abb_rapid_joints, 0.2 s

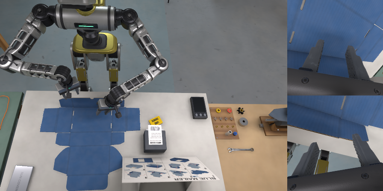R joints 67 34 -76 115 71 -99 48, 373 -100 122, 3 -1 -100, 50 -87 3, 60. L joints 62 37 -70 96 79 -70 68, 479 76 109, 10 -43 -90, 25 -86 44, 40. Torso joints 439. Base. Camera 937 195 1176, -47 10 -88, 4 100 9
T_ROB_R: MoveAbsJ [66.9,33.9,-76.4,115.3,71.1,-98.7,47.7], vmax, fine, tool0;
T_ROB_R: g_MoveTo 60.2;
T_ROB_L: MoveAbsJ [62.4,37.1,-70.2,95.5,79.1,-70.2,68.4], vmax, fine, tool0;
T_ROB_L: g_MoveTo 40.0;
Set_torso [439.0];
Set_base [0.0,0.0,0.0];

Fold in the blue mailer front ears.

T_ROB_R: MoveAbsJ [63.3,38.6,-73.4,117.7,70.9,-98.8,65.1], vmax, fine, tool0;
T_ROB_R: g_MoveTo 42.2;
T_ROB_L: MoveAbsJ [60.9,42.2,-70.2,105.1,72.4,-70.8,87.6], vmax, fine, tool0;
Set_base [0.1,0.0,0.0];
